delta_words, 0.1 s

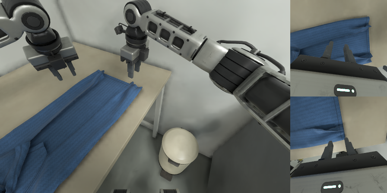R -45 312 416, -12 99 6, 49 0 87, 37. L -273 272 349, -18 95 25, 82 0 57, 34. Base. Head 0 48. Camera 857, 0 74 67, 100 0 0

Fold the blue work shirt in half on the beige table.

R right 1 down 5 L right 1 down 7 away 15 tipaway 1 ccw 3 B500500500
